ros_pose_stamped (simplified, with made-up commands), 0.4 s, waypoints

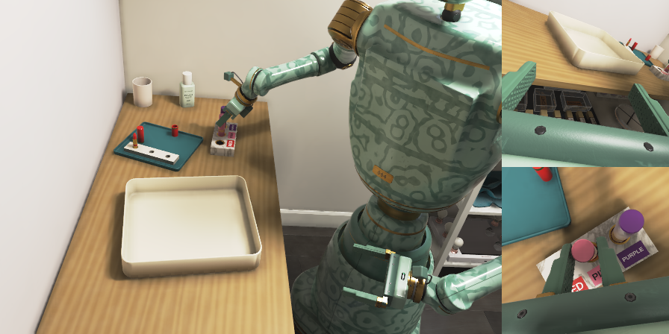R 195 -588 88, 24 -49 -84, -89 -46 1, 27. L 349 105 99, 51 -86 -7, -84 -51 19, 110. Camera 1052 467 904, -56 -58 -59, -76 64 9
right_pose: {position: {x: 0.1953, y: -0.5885, z: 0.0875}, orientation: {x: 0.819, y: -0.498, z: 0.239, w: 0.152}}
right_gripper: {position: 0.0269}
left_pose: {position: {x: 0.3493, y: 0.1051, z: 0.0991}, orientation: {x: 0.668, y: -0.300, z: 0.556, w: 0.394}}
left_gripper: {position: 0.1100}

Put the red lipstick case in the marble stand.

right_pose: {position: {x: 0.1956, y: -0.5905, z: 0.0873}, orientation: {x: 0.820, y: -0.499, z: 0.236, w: 0.150}}
right_gripper: {position: 0.0320}
left_pose: {position: {x: 0.3496, y: 0.1040, z: 0.0997}, orientation: {x: 0.668, y: -0.300, z: 0.556, w: 0.393}}
